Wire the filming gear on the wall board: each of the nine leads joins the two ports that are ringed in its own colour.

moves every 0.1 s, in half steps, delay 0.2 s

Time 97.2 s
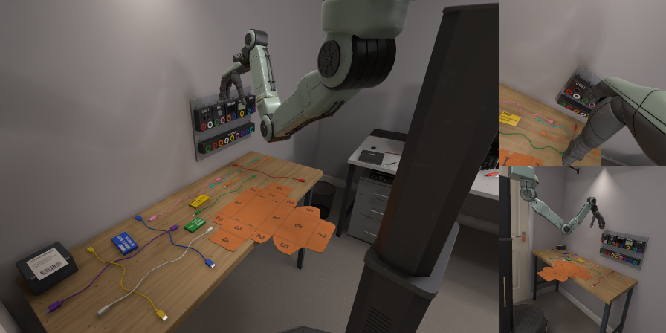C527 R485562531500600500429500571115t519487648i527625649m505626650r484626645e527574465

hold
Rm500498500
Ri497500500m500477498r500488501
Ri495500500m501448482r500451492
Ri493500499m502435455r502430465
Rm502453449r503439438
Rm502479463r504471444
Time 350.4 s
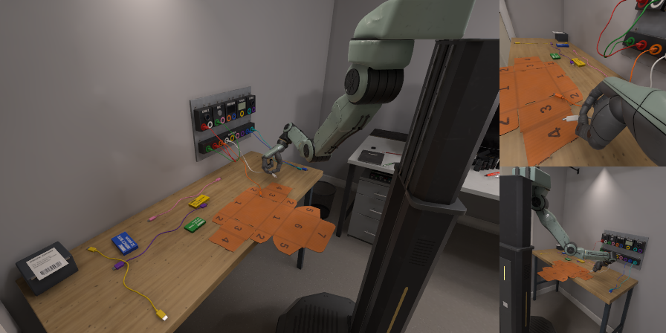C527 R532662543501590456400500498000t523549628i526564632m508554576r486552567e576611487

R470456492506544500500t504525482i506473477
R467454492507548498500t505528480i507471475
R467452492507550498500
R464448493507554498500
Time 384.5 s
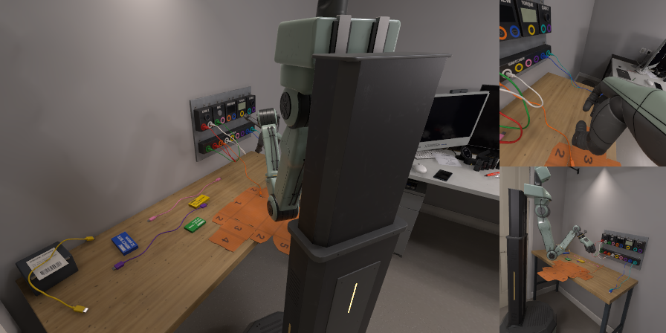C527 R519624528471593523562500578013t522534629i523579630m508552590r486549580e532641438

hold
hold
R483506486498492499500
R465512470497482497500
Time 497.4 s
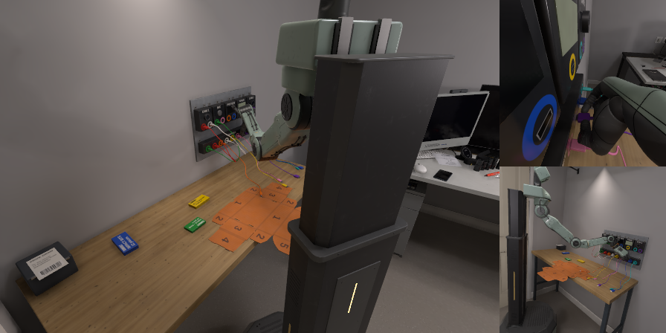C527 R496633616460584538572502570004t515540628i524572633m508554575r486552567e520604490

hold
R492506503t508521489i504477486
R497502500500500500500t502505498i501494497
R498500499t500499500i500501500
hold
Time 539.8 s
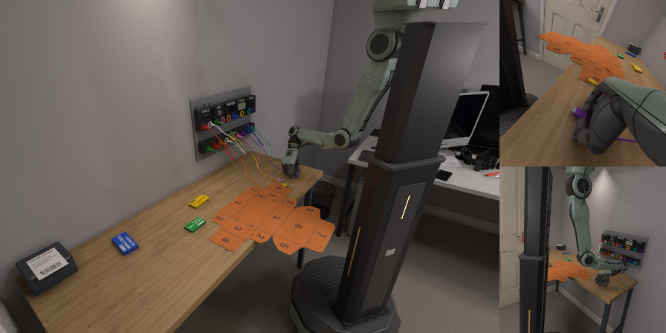C527 R568679561519597485439500421004t524539627i524572630m508553577r486550570e617607526

R492482509501530498500t502526485i506473482m500501499r500501498
R491472511501536498500t501523488i505477485m500501498r500501498
R491466513500540500500t501519490i504480488r500501498
R491464519500544500500t501520489i504479487r500501499
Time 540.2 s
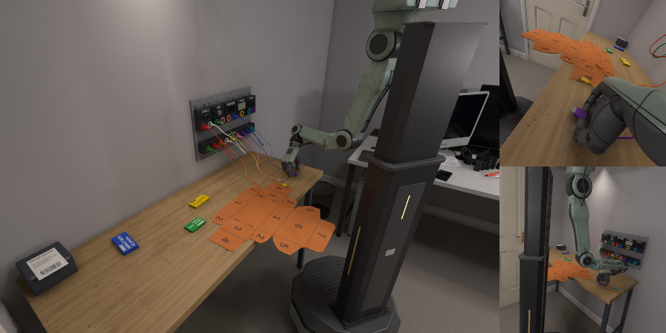C527 R566675562516597482423500436004t524539628i524572630m508554575r486551567e620608523

R488458529498550499500t502523487i505476484m500500501
R490452536497554500500t503526485i505474482r500500501
R489448540497556500500t503527484i505473481
R490448539497558500500
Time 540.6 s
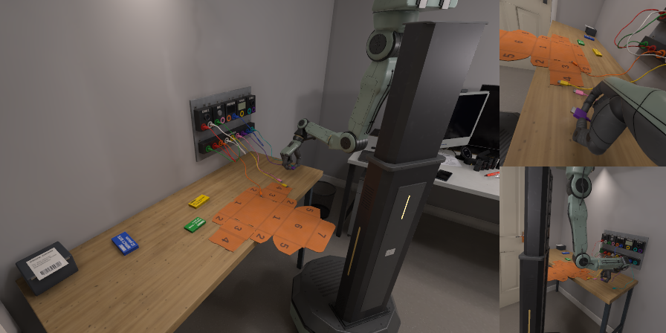C527 R563666568508597476405500469004t523539627i524572630m508554575r486552566e624609519

R490448539497556500500
R490448539500556500500
R490450539500556500500
R490450539497556500500
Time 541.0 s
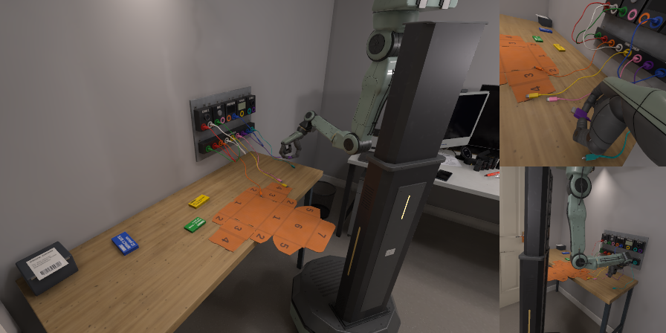C527 R560654577497596473401500513004t523540627i524572630m508554575r486552567e627610515

R487448539497558500500
R487448539499558502500
R486448541499556502500
R483448541497556503500
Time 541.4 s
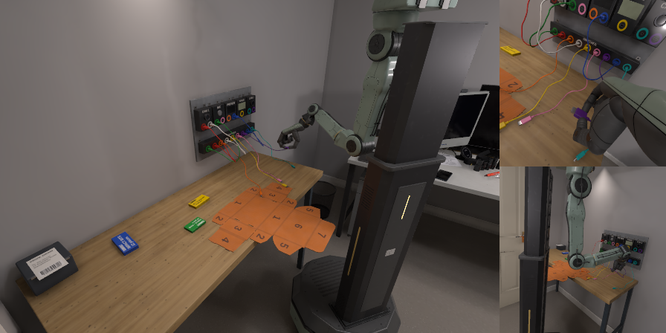C527 R557642586485596475416500554004t523540627i524572630m508554575r486552567e628610511

R480448544499558504500
R480448544498556506500
R478448544498556506500
R476448546498558506500
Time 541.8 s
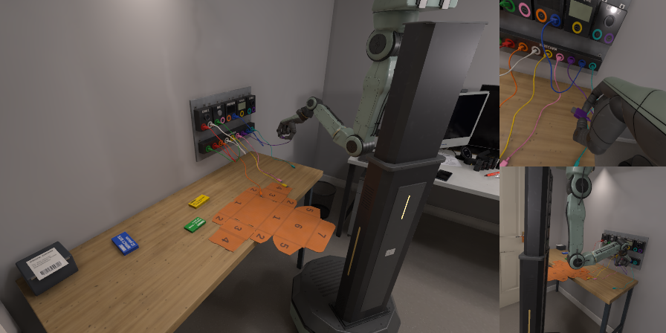C527 R553631596473595483446500584004t523540627i524572630m508554575r486552567e627610512

R476448546498558506500
R475448547499556507500
R473448546500556506500
R475448544500556506500
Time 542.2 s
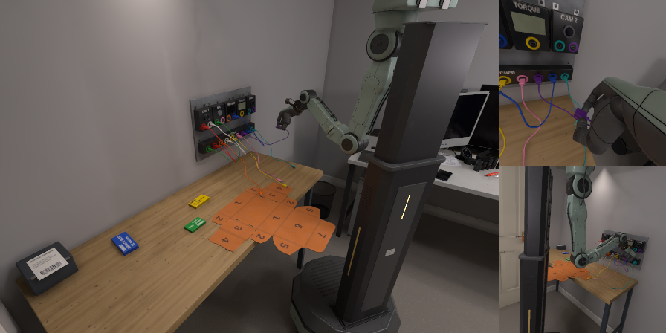C527 R547619607463593495488500599004t523540627i524572630m508554575r486552567e621609519

R475448544500556506500
R472452545500556506500
R464462548502552504500
R455474549503546503500t503526486i506472480
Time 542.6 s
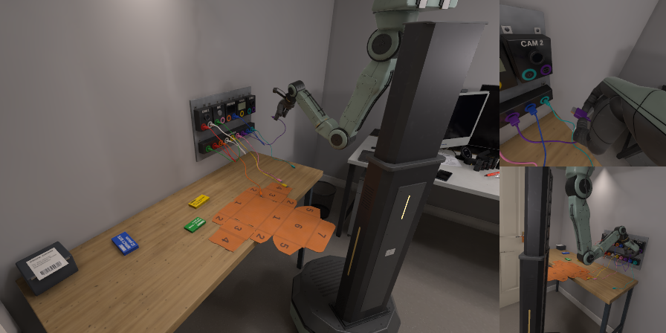C527 R541607617460591512530501595004t523540627i524572630m508554575r486552567e608605528

R448488545502538501500
R447500539500528500500
R454504534500522500500
R462504528502516501500
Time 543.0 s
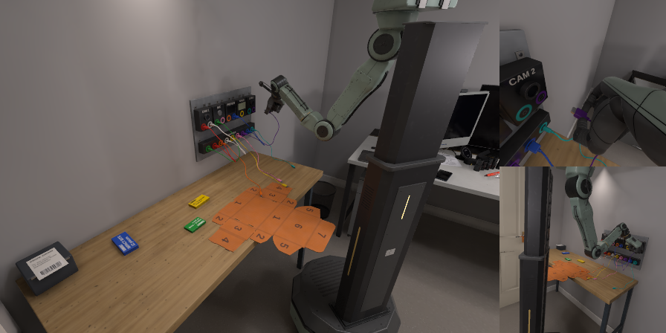C527 R531604628464590524557500582004t523540627i525572630m508554575r486552567e593597538

R477502517503510500500
hold
R500498500500500500500t503523488i505474482
R501500498t502520491i504478485m500501498r500501498
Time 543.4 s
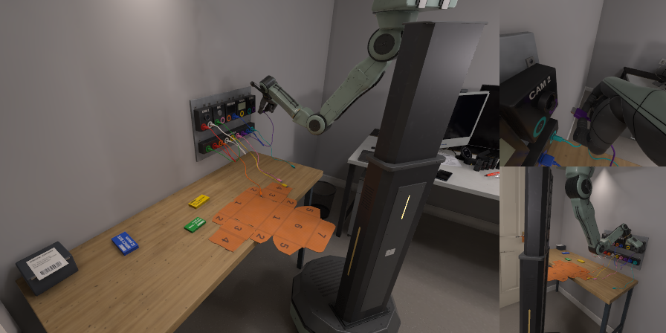C527 R525605632467590528564500577004t523540627i525572630m508554575r486552567e587593541

Rt502516493i504481488m500501497
Rt501512496i502485491
Rt502510496i503486491m500499500
Ri503486492m500499502r500500501
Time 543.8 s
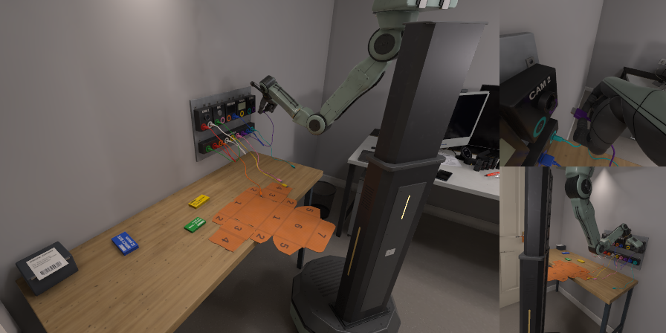C527 R525605632466590528564500577005t523539628i524571630m508555573r486552566e587593541

hold
hold
hold
hold
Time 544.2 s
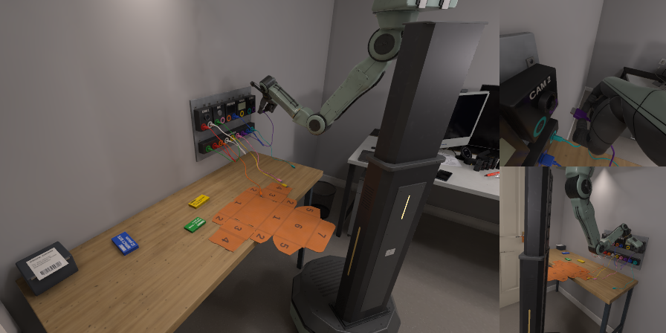C527 R525605632466590528564500577005t523538628i525571630m508554575r486553566e587593541

R488500511498496490500
R477500520497494479500
R472500523497492473500t502514495i503485491m500500501r500499501
R473502522498492475500t501512496i502487492
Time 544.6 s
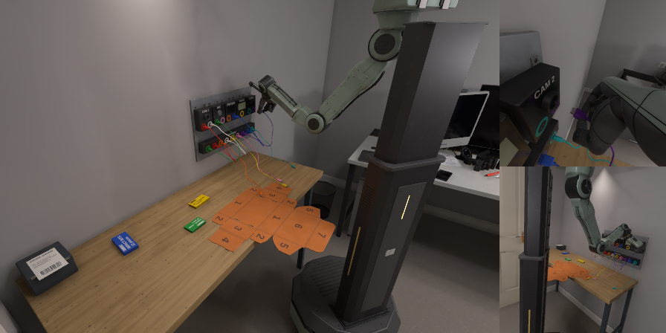C527 R523605634473593526562496579005t523538628i525571630m508554575r486553566e584590543

R480500517499496486500t502513495i502485491
R489498509t502517493i502482489
R496498505500500500500
Rt501513495i503487492m500500499r500501499
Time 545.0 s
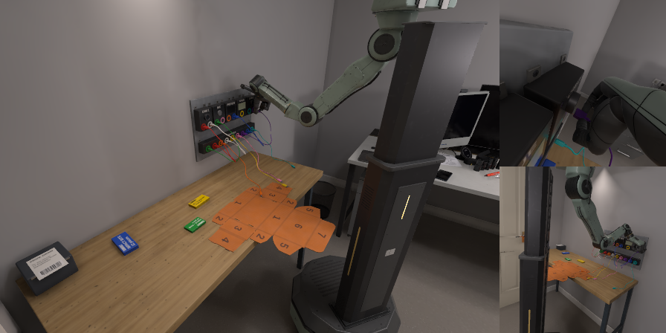C527 R519605638483596524558490581006t523538628i524571630m508554576r486552567e578584547

Rt501512495
hold
hold
R499500502
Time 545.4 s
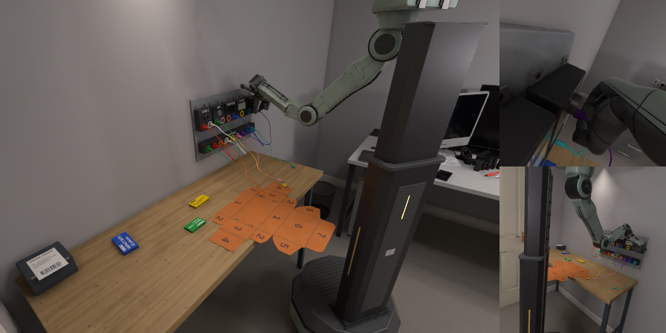C527 R519605638483596524558490581006t523538628i525571630m508554575r486553567e577584547

R497500503
R496498505
R495498503
R496500502
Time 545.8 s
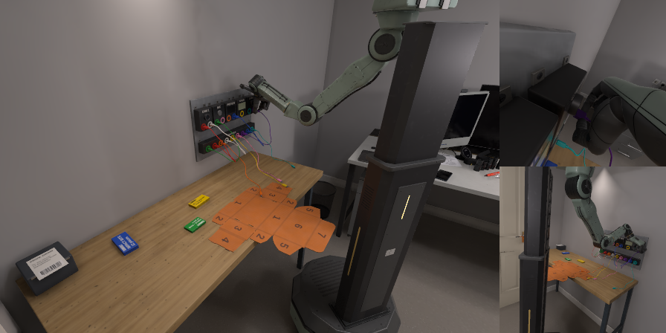C527 R518605639483596524558490581006t523538628i525571630m508554575r486553566e577584547

R497498503t502514495i502485492m500500501r500499501
R496496505t502517493i502483490
R495496503t503520491i503480488
R495496503t504523489i502477485
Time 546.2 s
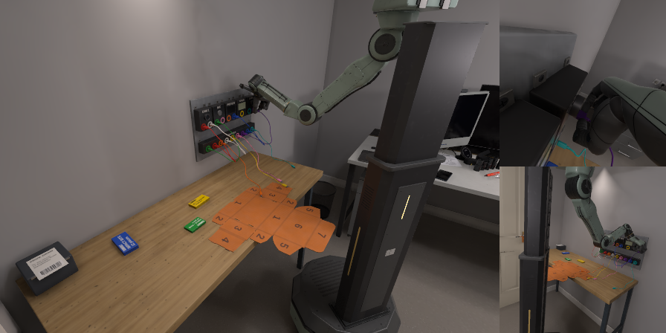C527 R518605639483596524558490581005t522539628i527571630m508554575r486552567e577583548

R493494502t505525487i501475482
Rt507527484i505473479
hold
Rt507527485i507473480
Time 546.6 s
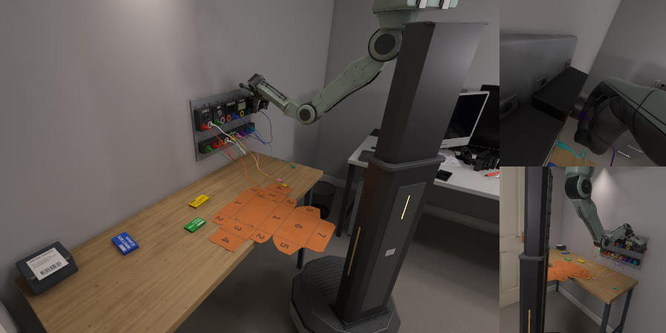C527 R517604639483596524558490581004t521539628i524572631m508554576r486552567e576583548

hold
hold
R493498502500504500500
R490498502500510500500
R489496504502510501500
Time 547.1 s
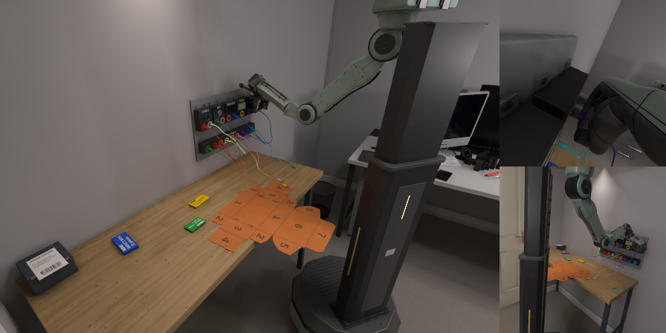C527 R517604639484596524558490581004t521539628i524571631m508554576r486552567e576582548

R486496504502510501500
R485496505500506503500
R485498508
R484498510502500501500
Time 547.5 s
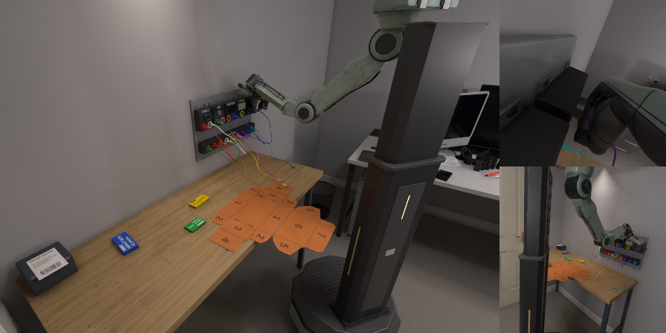C527 R517604639485595526564489576004t521540628i524572631m508554576r486552567e573580549

R481498510503500503500t506527484i506473481
R480498511
R480498511
R481496510500498503500
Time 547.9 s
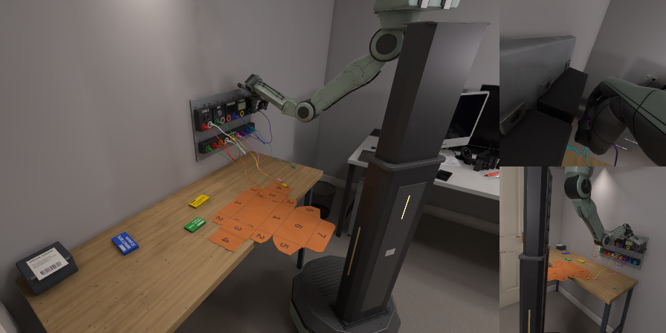C527 R516605639484595527565489575003t519540627i524572630m508554576r486552567e573580549

R478496507
R479498506502498501500
hold
hold
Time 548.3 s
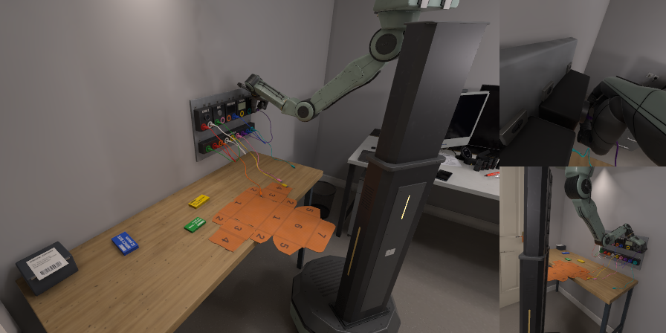C527 R515604640483595527565490575003t517542626i524572630m508554576r486552567e573579549

hold
R493498499
R500498494
R498498493
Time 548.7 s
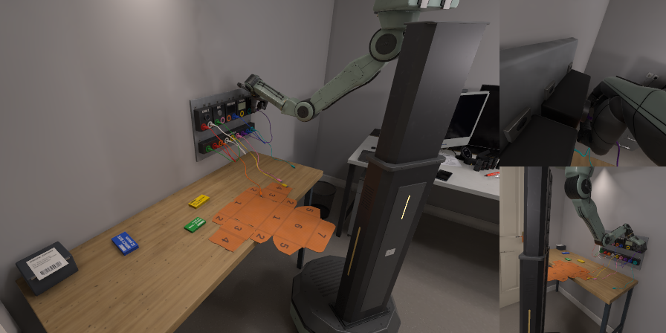C527 R515604640483595528565490575003t517541626i524572630m508554576r486552567e573580549

hold
hold
R495498496
R493498499500500500500
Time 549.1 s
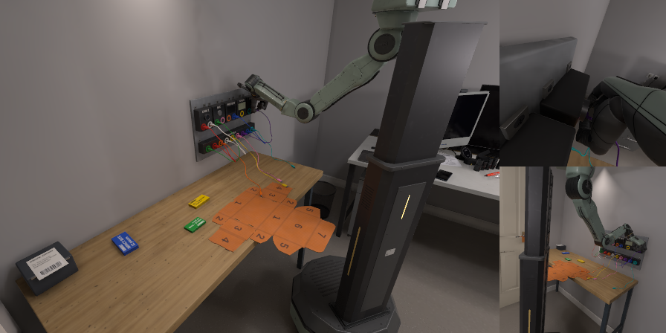C527 R516605640483595527565490575003t519541627i525572630m508554576r486552567e574581548

R490498499502502501500
R489498501503502503500
R487498502503500503500
R486498504503500503500
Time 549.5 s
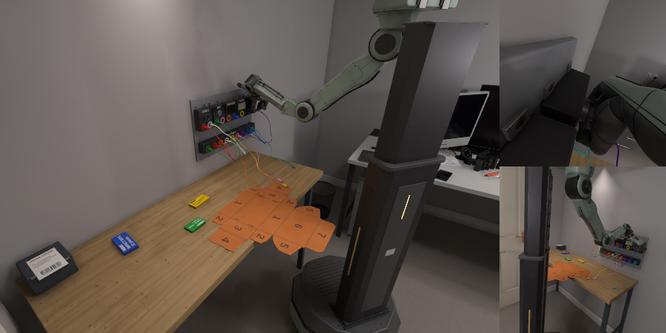C527 R515605640483594528566490574003t518541627i525572630m508554576r486552567e573580549

R483498504503498503500
R482498506503498503500
hold
hold
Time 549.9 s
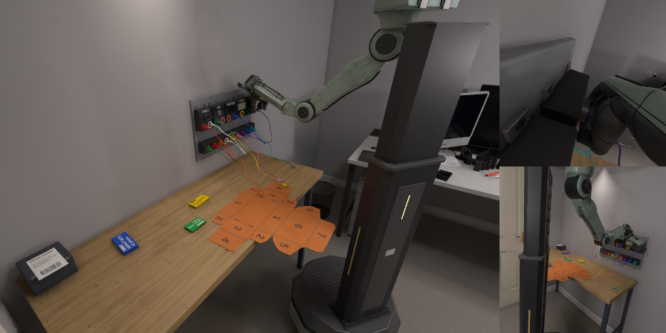C527 R515605640481594529567490574003t517541626i524572630m508554576r486552567e573580548

R491498498
R498498493
R499498492
R498496493
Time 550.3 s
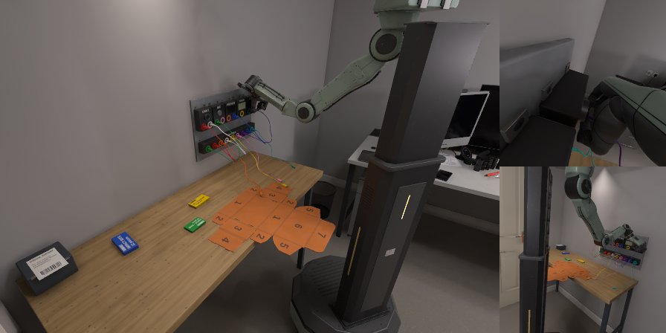C527 R515605640481593530567490574003t518541627i524572630m508554576r486552567e574581548

hold
hold
R495496496
R493496499
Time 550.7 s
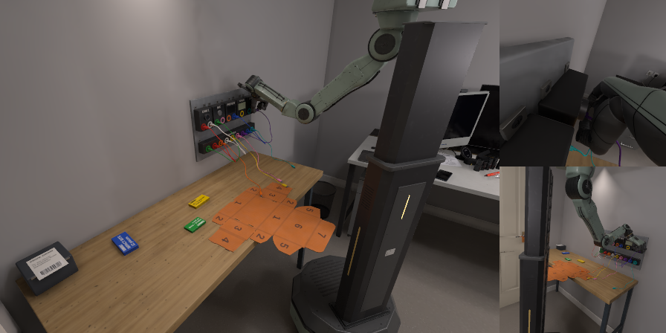C527 R515605640481594530567490574003t519541627i525572630m508554576r486552567e574581548

R490496499
R489496501502500501500
R487496502
R486496504
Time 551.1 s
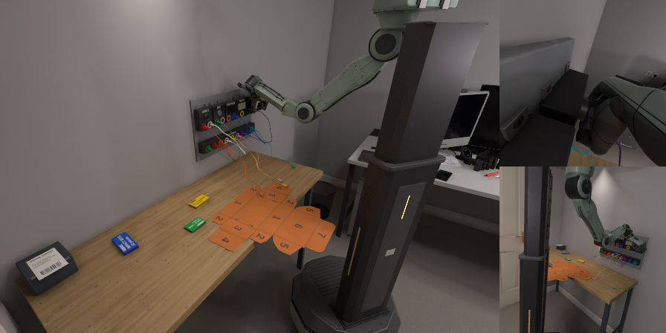C527 R515605640481594530567490573003t518541627i524572630m508554576r486552567e574581548

R483498504
R482498506
hold
hold
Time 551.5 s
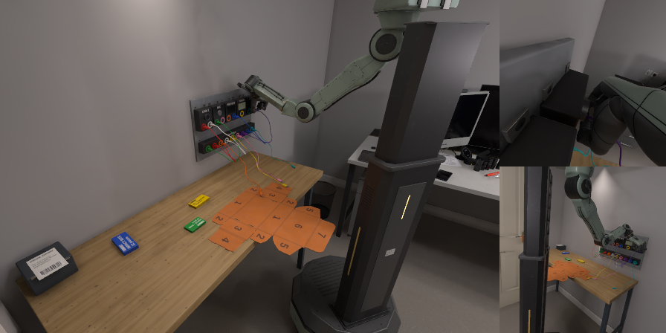C527 R515605640481593530568490573003t517542626i524572630m508554576r486552567e573580548

R491498498
R499498492
R499498492
hold
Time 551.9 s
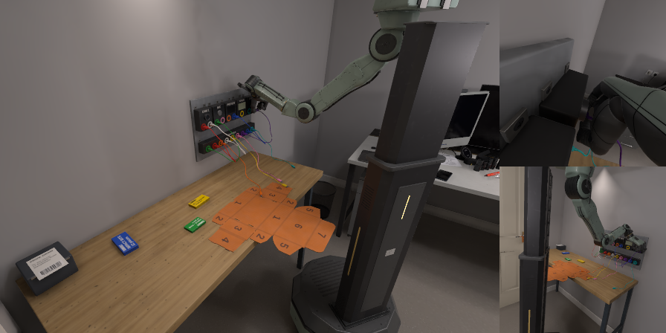C527 R515605640481593530567490573003t519541627i525572630m508554576r486552567e574581548

hold
R495496496
R493496496502500501500
R490496499
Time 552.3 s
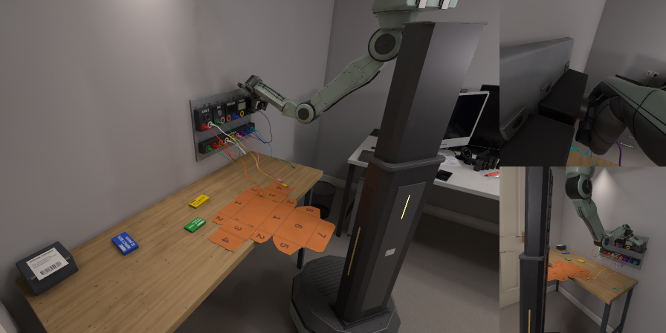C527 R515605640481594530567490573003t519541627i525572630m508554576r486552567e574581548

R489496501
R487496502
R485496503
R483498504
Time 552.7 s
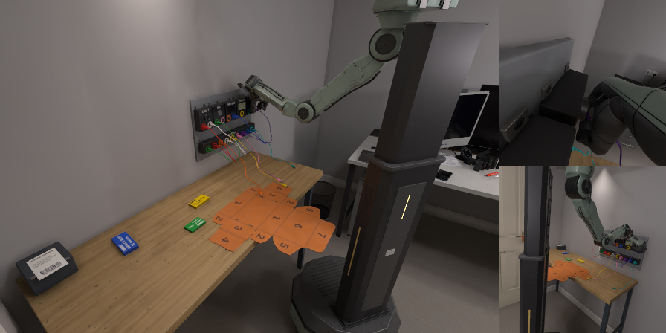C527 R515605640481593530568490573003t518541627i524572630m508554576r486552567e573581548

R482498506
hold
hold
R491498498
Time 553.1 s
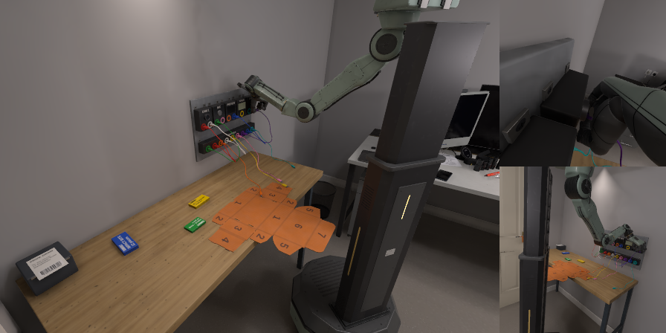C527 R515605640481593530568490573003t517542626i524572630m508554576r486552567e573580548

R499498492
R499498492
hold
hold
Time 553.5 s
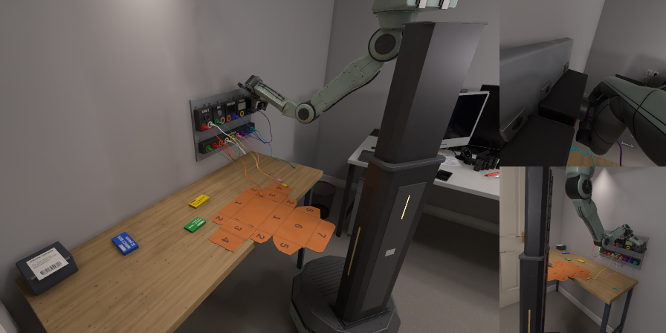C527 R515605640480593530567490573003t519541627i525572630m508554576r486552567e574582547

R498498496t503514493i502484492
R498500499t499500500i500499500
R500500497i501500500
Rt501500500i501500500
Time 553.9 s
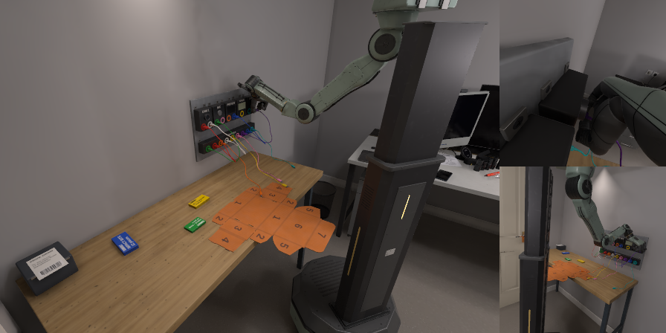C527 R515604640481593530567490573004t518540627i524572631m508554576r486552567e574581548

Rt501500499i501500499
R503500497t500499499i500500499
R515486489499498502500t500495500i499504499m500500501r500500501
R528472480499494502500t502493501i499505499m500499506r500498505
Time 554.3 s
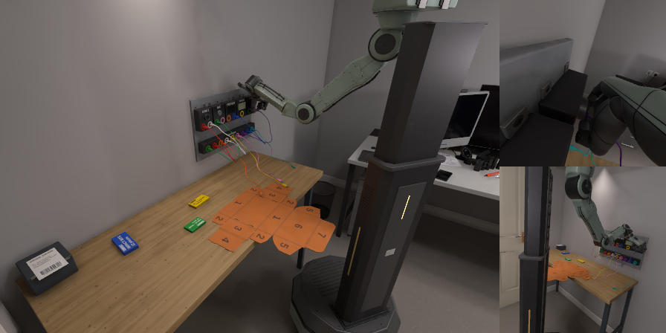C527 R515604639480593530567490574007t519539627i525575631m508554576r486552567e574582547

R541474472499484504500t503495502m500499507r500497508
R549486465498474506500t502499501i499501500m500500507r500497508
R553494464498470506500t501501501m500500507r500499507
R557494462498468506500t501501500m500499506
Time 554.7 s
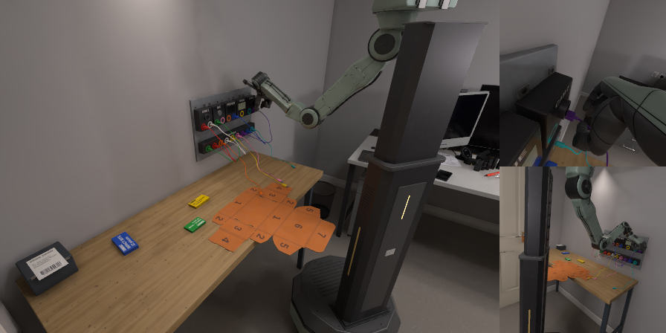C527 R523600633474593526558493581015t521533628i524580630m508553583r486549575e583590543

R562496456495464506500m500499505r500500503
R568498453495458506500
R570512453495450503500
R568530453494444500500
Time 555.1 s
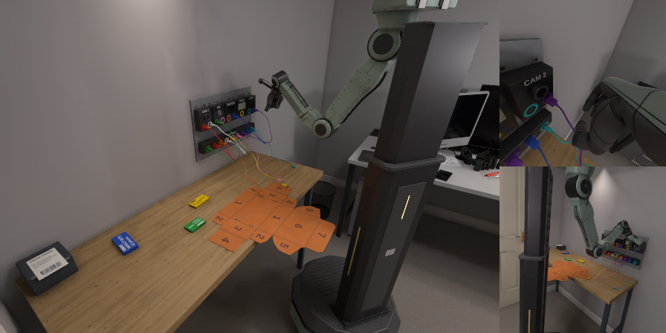C527 R536599623464592515533497594013t522534628i523579630m508552589r486548579e599600536

R557552459495442496500
R545568470498442493500
R538576475499442492500
R535578475501440493500
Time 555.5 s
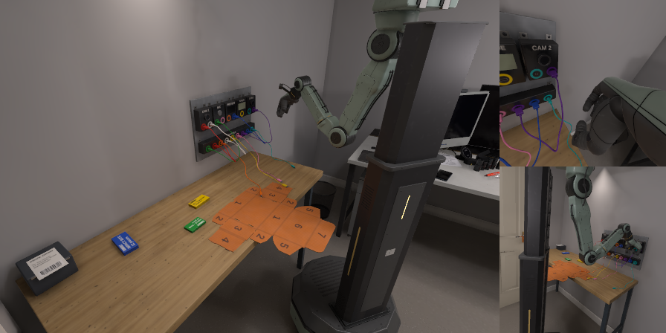C527 R549609613464593497490500599013t522534628i523579630m508552589r486548580e616607527

R535582475502440494500
R532584478500442497500
R527588481499442502500
R523590486497440503500
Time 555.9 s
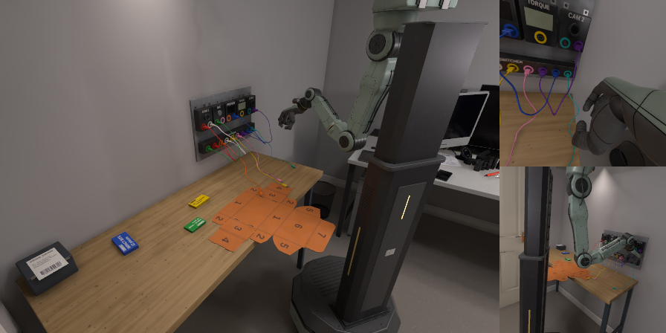C527 R557627607473595483447500585013t522534628i523579630m508552589r486548580e624609522

R519592487496442505500
R518590489493444505500
R515582489493448505500
R512576492495454503500
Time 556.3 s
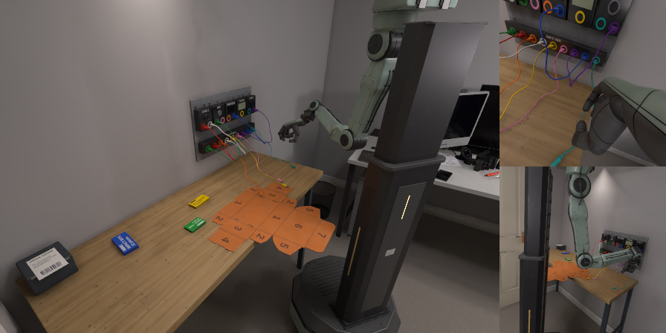C527 R562647604481593469416500553013t522534628i523579630m508552589r486548580e625608527

R509568492494456500500
R507556492494456500500
R503542497496458502500
R500530500497460500500
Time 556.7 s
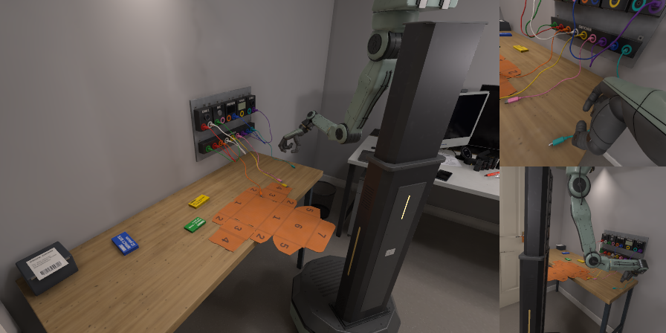C527 R565663601491591459402500521013t522534628i523579630m508552589r486548580e622603540

R500524500498462499500
R498522499498464499500
R497522500498466499500
R497518500498470499500
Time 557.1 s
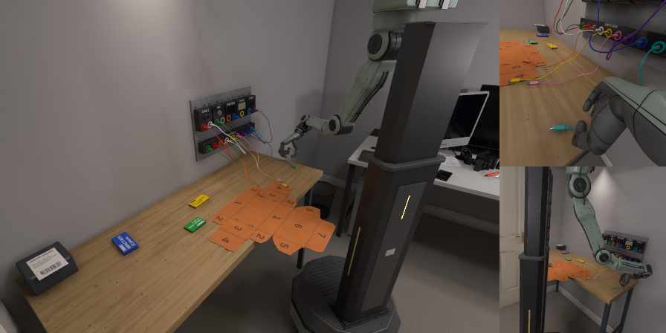C527 R565669601504590456400500491013t522534628i523579630m508552589r486548580e616596554

R500512500498478499500
R500504500500490500500
R500500500
hold
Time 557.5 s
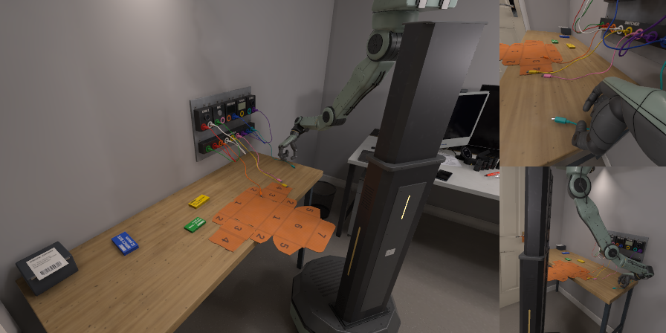C527 R565672601511589457403500475013t522534628i523579630m508552589r486548580e612590562

R500500500500500500500
hold
hold
Rt500502500i500497500
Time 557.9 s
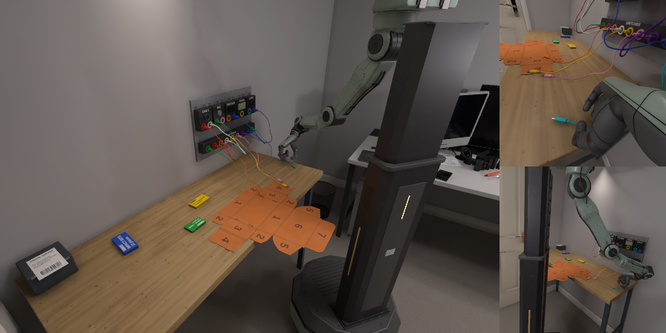C527 R565672601511589457403500474013t522534628i523579630m508552589r486548580e612590563

Rt500504500i500495500
Ri501495500
Rt500503500i500496500
Ri500498500
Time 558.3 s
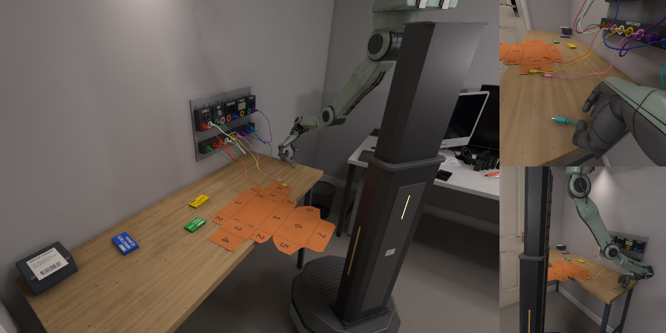C527 R565672601511589457403500475008t522537628i524575630m508552589r486548580e612590563

Rt500502500
Rt500498500i500499500
Rt500503498i501494497m500500498r500500498
Rt500501500i500499500m499500500r500501500
Rt500503499i500497499r500500499
R502502494500496500500t500500501i499503501m500500501r500500501
